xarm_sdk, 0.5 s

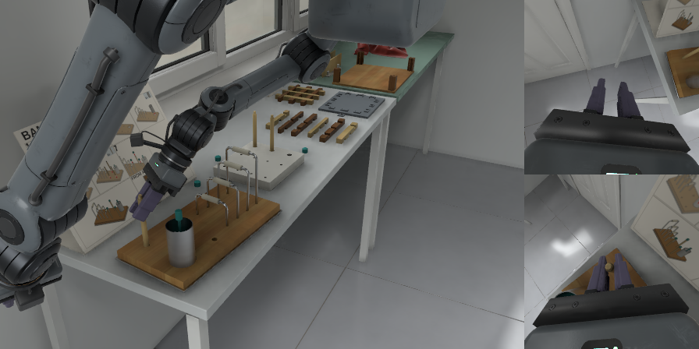R 404 240 914, 36 52 -77, 82 -57 0, 15. L 341 575 977, 58 -27 -77, -42 -91 0, 25. Base. Camera -256 928 1483, 42 -78 -46, -88 -47 0
right.set_servo_cartesian([404.4, 240.1, 914.3, -179.8, -39.5, 55.0])
right.set_gripper_position(136)
left.set_servo_cartesian([340.5, 575.0, 977.4, -179.8, -40.0, -24.9])
left.set_gripper_position(226)
base.move(0.0, 0.0, 0.0)

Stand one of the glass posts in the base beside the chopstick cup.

right.set_servo_cartesian([404.6, 240.2, 906.6, -179.8, -39.5, 55.0])
right.set_gripper_position(0)
left.set_servo_cartesian([340.7, 575.1, 977.7, -179.9, -40.0, -24.9])
left.set_gripper_position(231)
